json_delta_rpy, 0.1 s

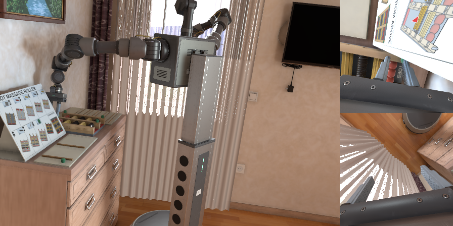R 346 -452 346, 0 0 -100, 0 100 0, 110. L 509 523 95, -17 19 -97, 84 54 -5, 30. Base. Camera -1060 1476 601, 60 -76 -24, -76 -64 11

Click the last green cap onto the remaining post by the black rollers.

{"left": {"position": {"x": -22.0, "y": -8.6, "z": 0.3}, "rotation": {"roll": -0.9, "pitch": -0.9, "yaw": -1.5}, "grip": 0.31}}
